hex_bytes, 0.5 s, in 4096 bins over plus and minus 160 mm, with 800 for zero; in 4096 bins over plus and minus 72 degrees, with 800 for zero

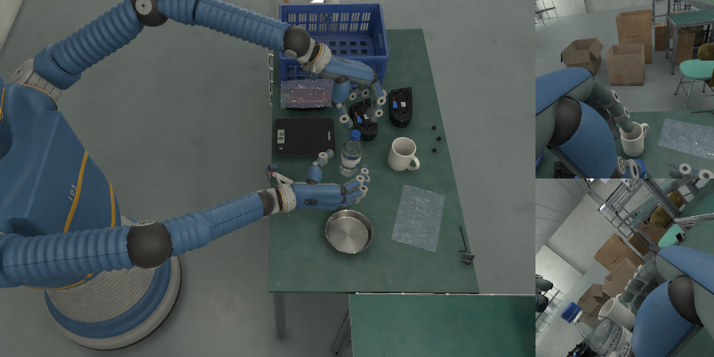R 203 1257 796, 54 19 82, 84 0 -55, 97, tips 27 13 198, 37 136 200, 7 137 200, -22 138 194. L 239 1113 872, 20 91 -36, -95 8 -31, 50, tips 26 -37 198, 41 -112 199, 11 -113 199, -18 -65 107. Camera 2124, -3 86 51, 100 4 0

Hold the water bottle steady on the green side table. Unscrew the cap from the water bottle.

7FF7A4A207F68047F68CC8028388017FF7C58018017B98018007BB80079B8AE99375F81F98EBCE8087B57F78018398088008377FA8007F97FB
